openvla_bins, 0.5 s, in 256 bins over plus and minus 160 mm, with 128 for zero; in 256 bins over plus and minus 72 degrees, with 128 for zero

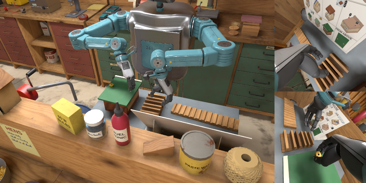R -37 -30 1120, 7 77 64, 28 60 -75, 18, tips 16 32 123, 23 65 124, 6 65 125. L 104 37 1065, -36 58 73, -84 -54 1, 49, tips 15 -15 124, 24 -78 125, 6 -79 125. Base. Camera 835, -6 -76 -64

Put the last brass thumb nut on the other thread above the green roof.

128 135 135 128 128 128 9 127 128 127 128 128 128 128 128 128 128 128 128 128 128 128 129 128 128 128 128 128 128 128 128 128 128 128 128
